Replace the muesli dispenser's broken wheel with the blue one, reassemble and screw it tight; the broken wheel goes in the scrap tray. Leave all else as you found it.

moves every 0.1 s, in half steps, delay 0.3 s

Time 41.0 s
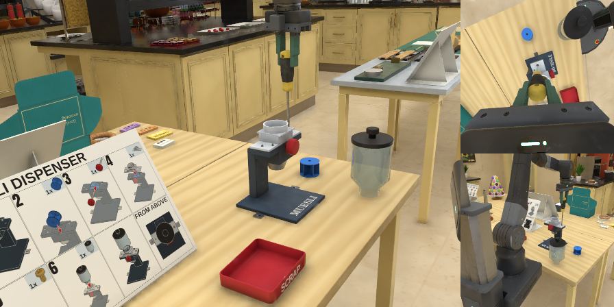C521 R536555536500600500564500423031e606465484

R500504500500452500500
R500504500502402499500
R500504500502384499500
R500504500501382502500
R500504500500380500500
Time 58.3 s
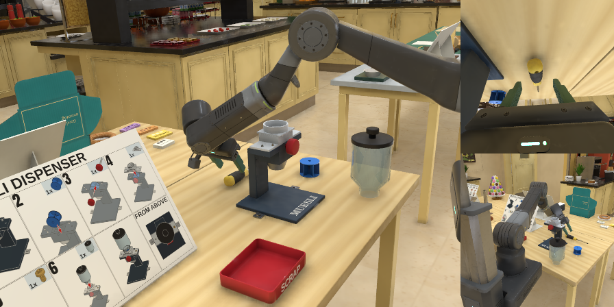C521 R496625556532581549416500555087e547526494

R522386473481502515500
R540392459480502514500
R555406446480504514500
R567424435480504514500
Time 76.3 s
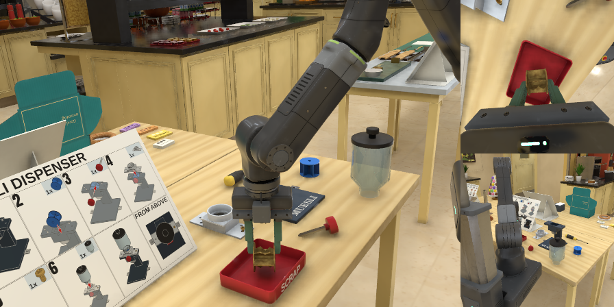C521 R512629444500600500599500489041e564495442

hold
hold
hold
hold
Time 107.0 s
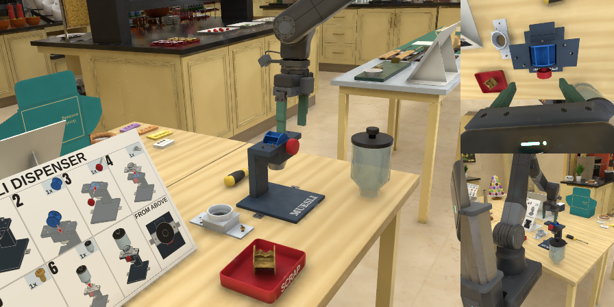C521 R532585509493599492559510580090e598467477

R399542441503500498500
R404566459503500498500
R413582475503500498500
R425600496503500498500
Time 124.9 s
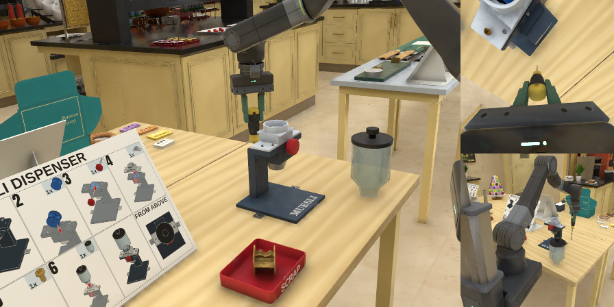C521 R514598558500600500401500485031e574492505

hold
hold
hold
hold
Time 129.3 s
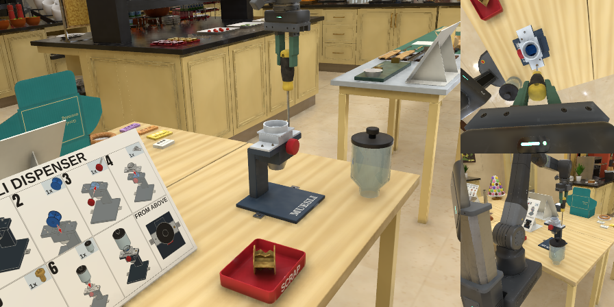C521 R535554535500600501456499590031e606465483

R502506499500620500500
R502506499500618500500
R502506499498618501500
R503506501498620501500
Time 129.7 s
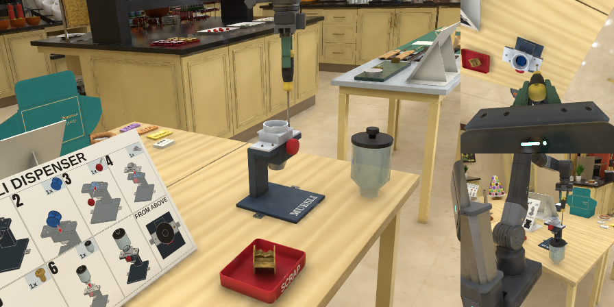C521 R535554535500600500543500590031e606465483

R502506499500620500500
R502506499500620500500
R503506498501618502500
R503506498501618502500
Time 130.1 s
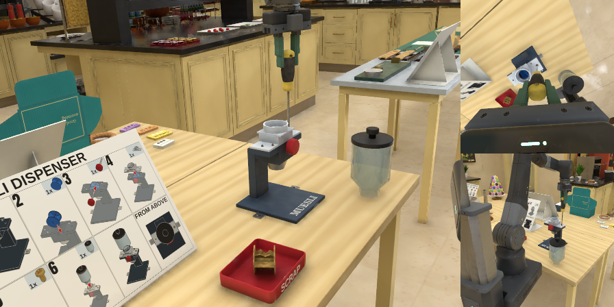C521 R535554535500600500597500523031e605465484

R502506499501620502500
R502506499498620501500
R502506499498618501500
R502504499501608502500
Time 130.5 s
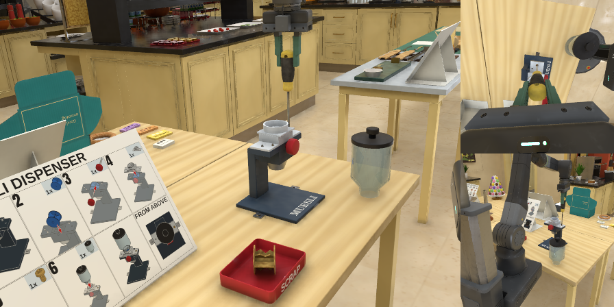C521 R536554535500600500579500439031e606465483

R501498497501568502500
R502494499500516500500
R502492499500456500500
R503494501501410502500
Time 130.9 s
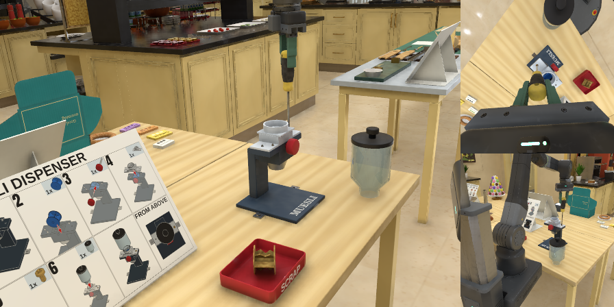C521 R536554535500600500518500402031e606465483

R502496499501388502500
R500498500500384500500
R500498500500384500500
R501498502500382500500
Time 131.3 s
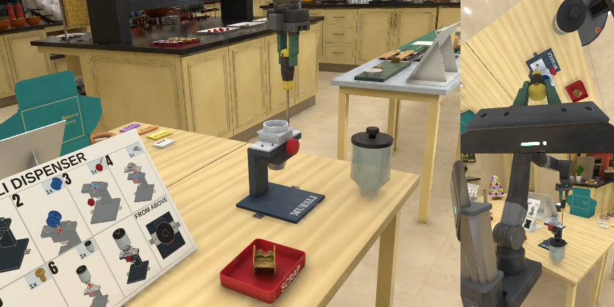C521 R536554535499600500568501426031e607464483

R502498499502382499500
R502498499502382499500
R501498497500382500500
R502498499500382500500
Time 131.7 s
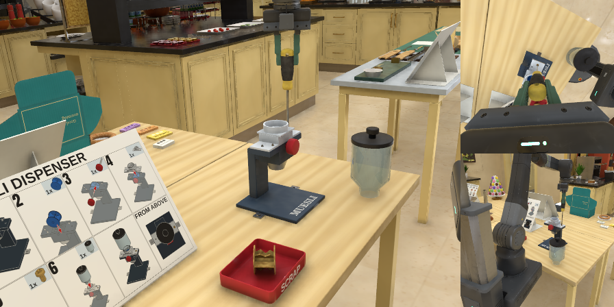C521 R535554536500600500600500506031e606465483

R502498499500382500500
R501498497500382500500
R501498497500382500500
R502498496502382499500
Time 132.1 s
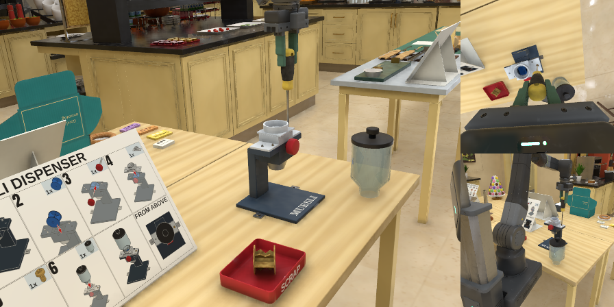C521 R535554535500600500558500582031e606465483

R502498496502382499500
R502498496500382500500
R503498498500382500500
R503498498500382500500
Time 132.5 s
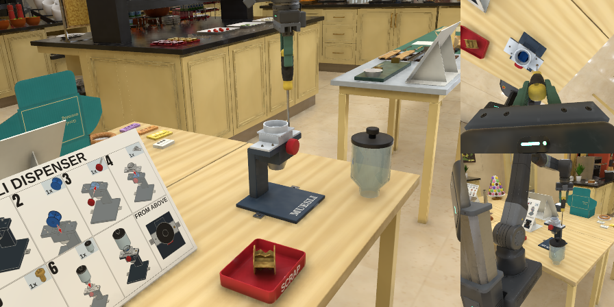C521 R535554535500600500472500596031e606465483

R503498498500382500500
R503498498500384500500
R504498499501384502500
R504500499501392502500
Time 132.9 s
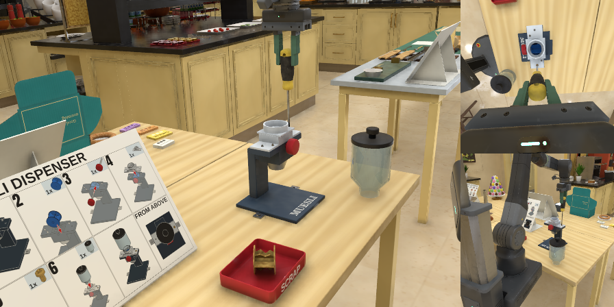C521 R535554535500600500408500539031e606465483

R503504498500434500500
R502510499500478500500
R502508499500496500500
hold
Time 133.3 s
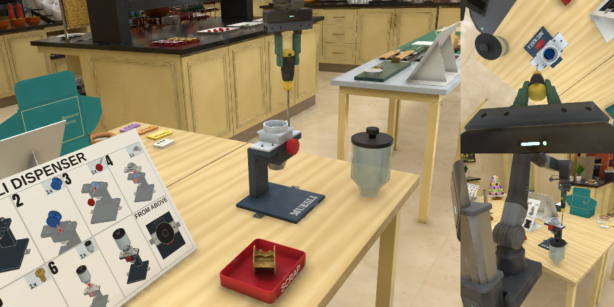C521 R536554535500600500405500468031e606464483

hold
R500506500500548500500
R500506500500598500500
R500506500500616500500
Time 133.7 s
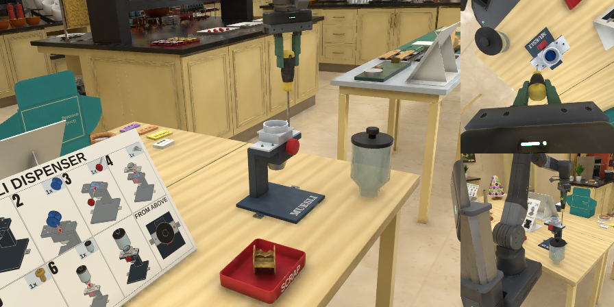C521 R536555535500600500406500466031e606465483

R500506500500618500500
R500506500500620500500
R500506500500622500500
R500506500500620500500
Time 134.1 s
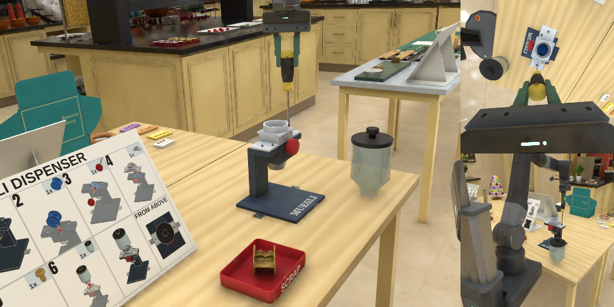C521 R535555535500600500410500543031e606465483

R500506500498620501500
R502506499498620501500
R502506499500620500500
R502506499500620500500
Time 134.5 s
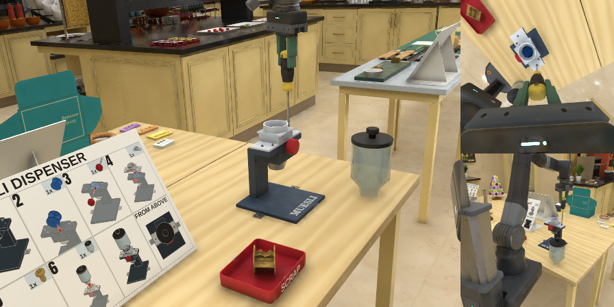C521 R535555535500600500477500597031e605465484

R503506501498620501500
R503506501499622503500
R502506499500622500500
R502506499500620500500
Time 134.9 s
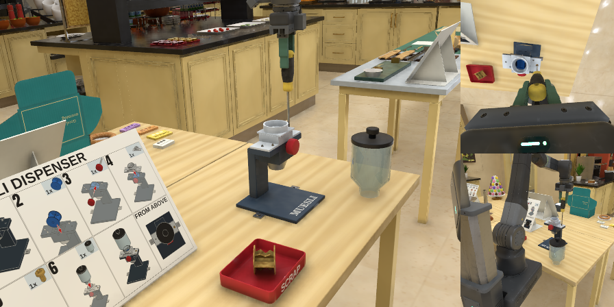C521 R535555535500600500561500579031e605465484

R502506499499620503500
R502506499499620503500
R502506499501620502500
R502506499500620500500
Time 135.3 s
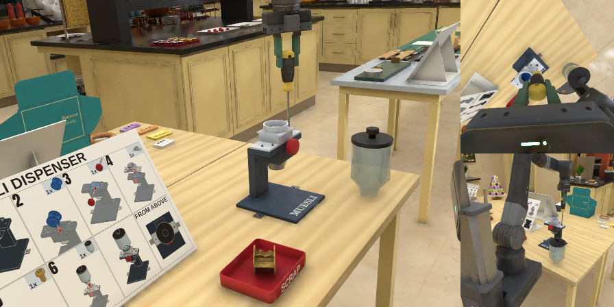C521 R536555535500600500600500501031e606465484

R502506499501620502500
R502506499501620502500
R502504499501610502500
R502498499500568500500
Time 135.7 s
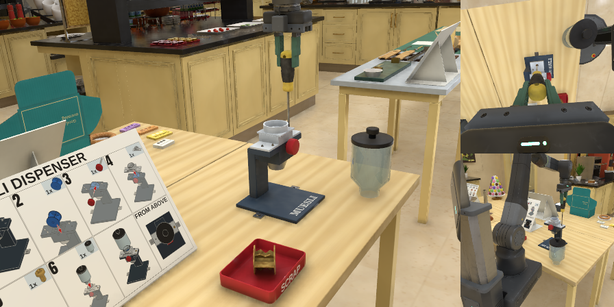C521 R536555535500600500564500423031e606465483

R502494499500518500500
R502492499501458502500
R503494501501410502500
R503498501500388500500
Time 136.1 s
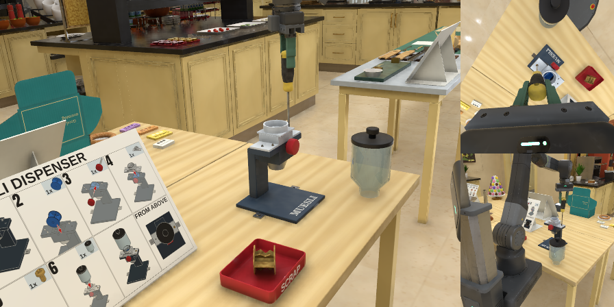C521 R536554535500600500519500402031e606465483

R500498500500384500500
R500498500500382500500
R502498499500382500500
R502498499500382500500
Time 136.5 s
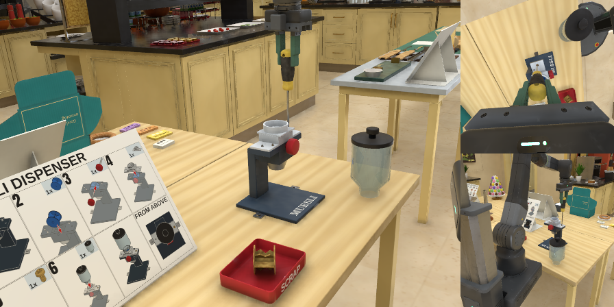C521 R536554535500600500582500443031e606465483

R500498500500382500500
R500498500502382499500
R502498499502382499500
R502498496500382500500
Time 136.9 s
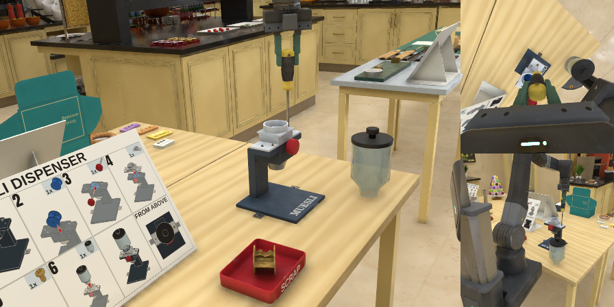C521 R535554535500600500596500528031e606465484

R501498497500382500500
R501498497500384500500
R501498497500382500500
R502498496500382500500
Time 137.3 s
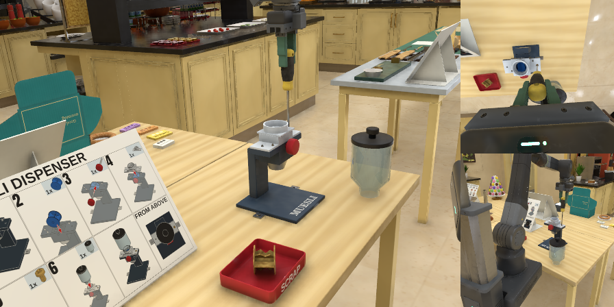C521 R535554535500600500538500593031e606465483

R503498498500382500500
R503498498501382502500
R503498498501382502500
R503498498500382500500
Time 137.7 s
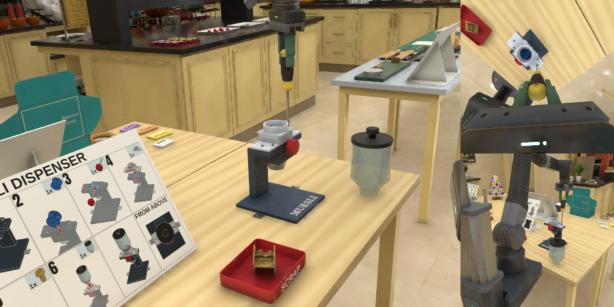C521 R535554535500600500452500588031e606465483

R503498498502382499500
R503498498500384500500
R503498498500394500500
R502506499500434500500
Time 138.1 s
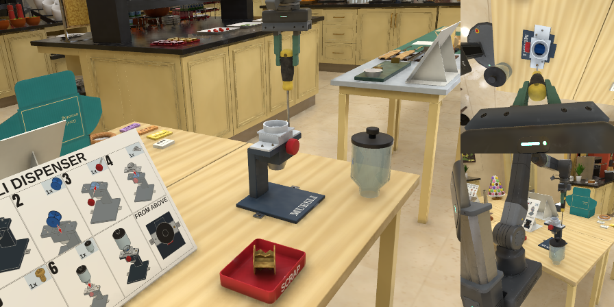C521 R535554535500600500402500518031e606465483

R502510499500476500500
hold
R503504498
hold
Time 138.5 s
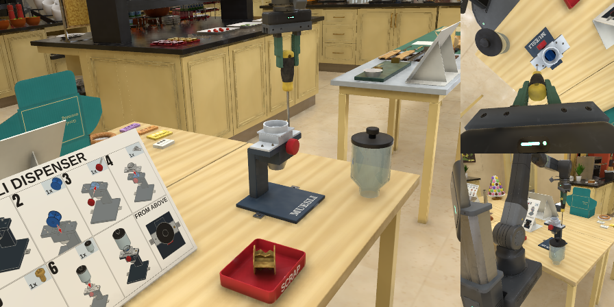C521 R535555535500600500406500467031e606465483

hold
R502506499500548500500
R500506500500598500500
R500506500500616500500
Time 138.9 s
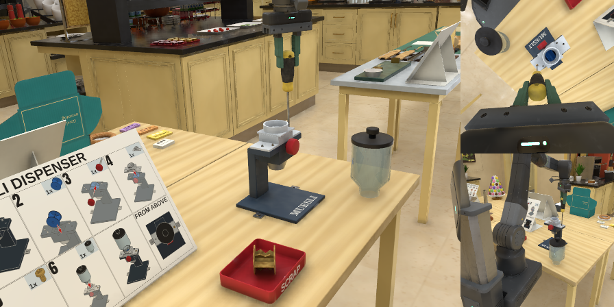C521 R535555535500600500406500466031e606465483

R500506500500618500500
R500506500500620500500
R500506500498620501500
R502506499498620501500
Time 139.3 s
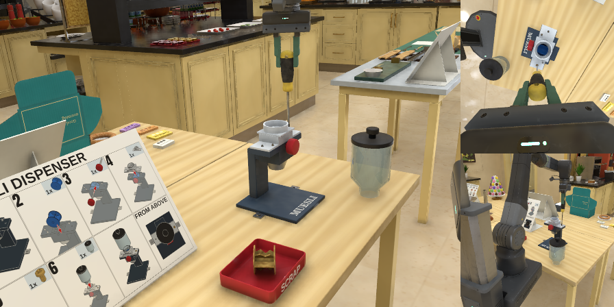C521 R535555535500600500410500543031e606465483

R502506499500622500500
R500506500500622500500
R501506502498620501500
R503506501499620503500
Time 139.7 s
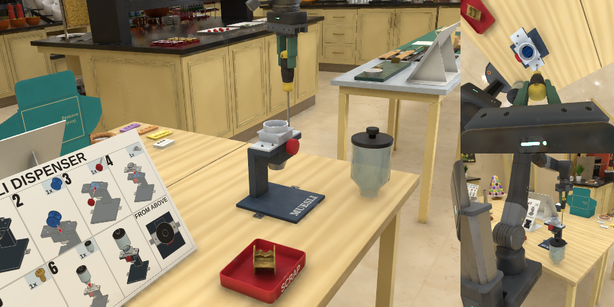C521 R535555535500600501477500597031e605465483

R502506499501620502500
R502506499500620500500
R501506502498620501500
R503506501499620503500
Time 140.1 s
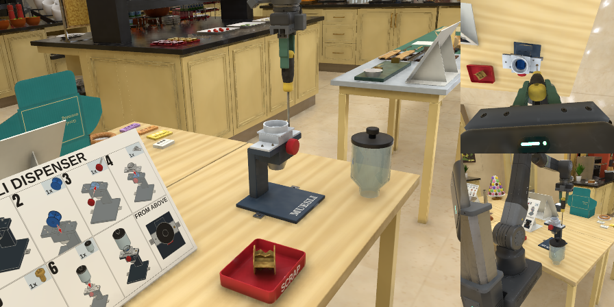C521 R535555535500600501562500579031e605465484

R502506499501620502500
R502506499501622502500
R502506499501622502500
R502506499501620502500
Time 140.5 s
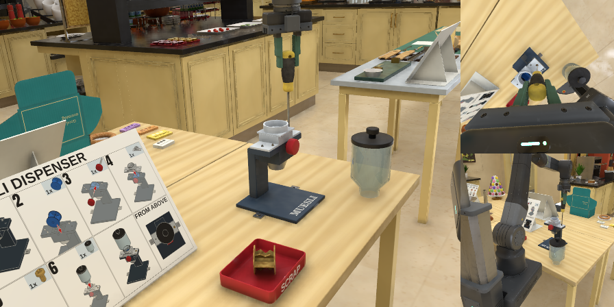C521 R536555535500600500600500502031e606465484

R502506499501620502500
R502506499501618502500
R502504499501610502500
R502498499500570500500
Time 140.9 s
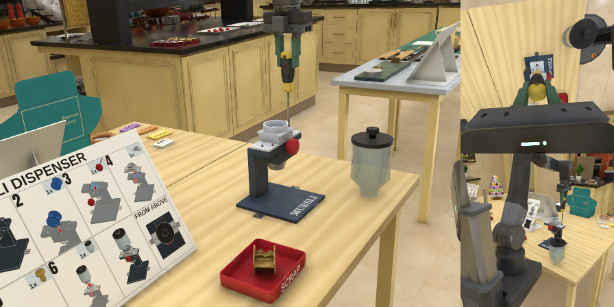C521 R536555535500600500564500423031e606465483

R502494499500518500500
R503492501501458502500
R503494501501410502500
R502496499500388500500
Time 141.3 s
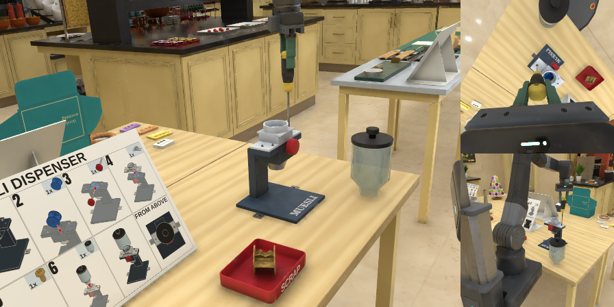C521 R536555535500600500519500402031e606465483

R500498500500384500500
R500498500500382500500
R500498500500382500500
R502498499500382500500
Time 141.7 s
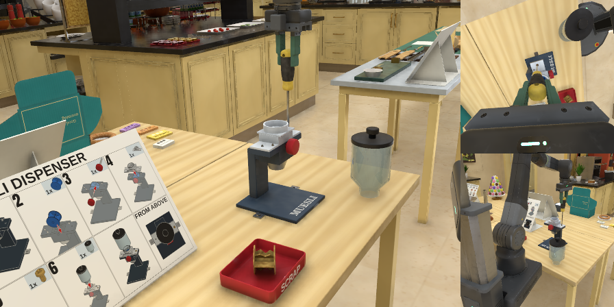C521 R536554535499600500582501443031e606465483

R502500499502382499500
R502498499502382499500
R501498497500382500500
R501498497500382500500
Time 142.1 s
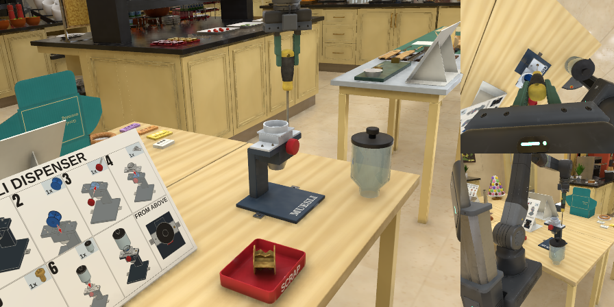C521 R535554536500600500596500528031e606465483

R502498499500382500500
R502498499500382500500
R501498497500382500500
R502498496500382500500
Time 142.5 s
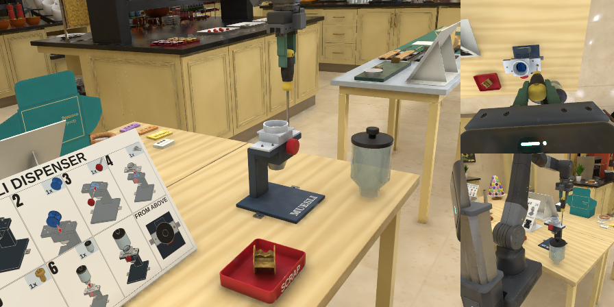C521 R535554535500600500538500592031e606465484

R503498498500382500500
R503498498501382502500
R503498498501382502500
R503498498502382499500
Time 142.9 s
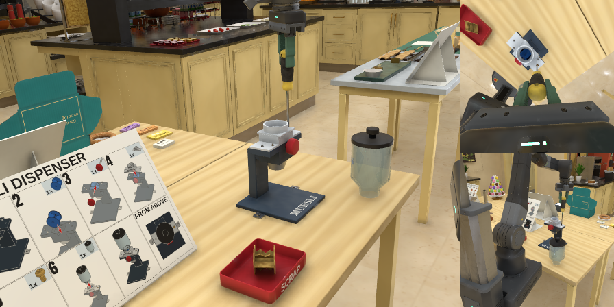C521 R535554535500600500452500588031e606465484

R503498498502384499500
R503498498500384500500
R503498498500392500500
R502504499500434500500
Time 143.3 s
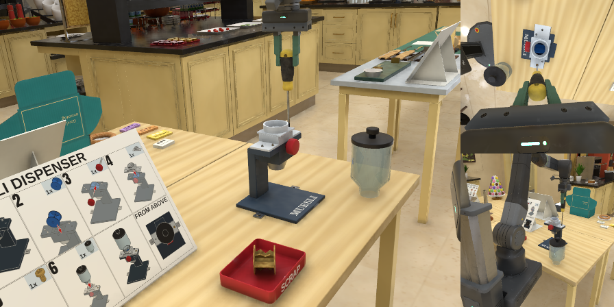C521 R535554535500600500402500518031e606465483

R502510499500478500500
hold
hold
R502506499500548500500
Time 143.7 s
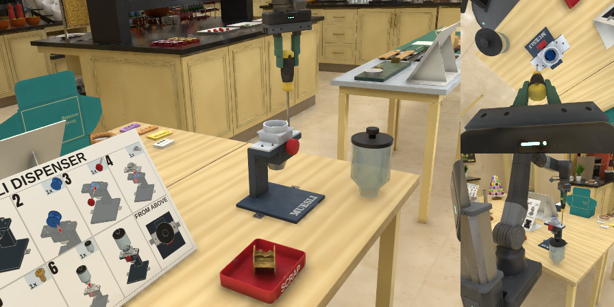C521 R535555535500600500406500467031e606465483

R502506499500596500500
R502506499500614500500
R500506500500618500500
R500506500500620500500
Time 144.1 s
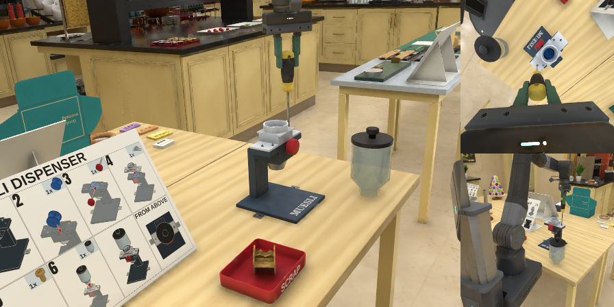C521 R535555535500600500400500501031e606465483

R500506500500620500500
R500506500500620500500
R500506500498620501500
R503506501499620503500
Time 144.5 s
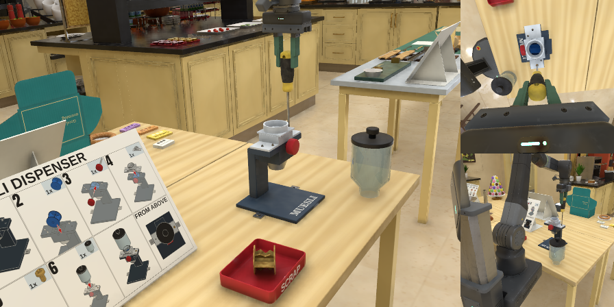C521 R535555535500600500437500578031e605465483

R503506501501622502500
R500506500500622500500
R500506500500620500500
R503506501499620503500
